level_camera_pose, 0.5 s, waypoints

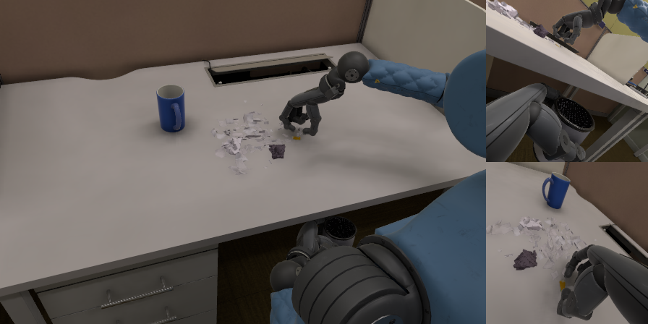R 183 666 860, -1 97 -23, -80 13 59, 8, tips 17 29 108, 25 63 109, 6 44 75, -13 40 67. L 270 782 615, 88 38 29, 32 0 -95, 68, tips 17 -1 124, 27 -88 126, 6 -84 124, -16 -84 121. Camera 1449, 3 67 74, 100 -5 0
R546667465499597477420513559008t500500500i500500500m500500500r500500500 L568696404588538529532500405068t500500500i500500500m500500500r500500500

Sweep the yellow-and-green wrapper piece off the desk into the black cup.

R545667465499597476419513558004t500503499i500496500m500501500r500500501 L568696404588538529532500405053t500489501i501501500m500510498r499501500
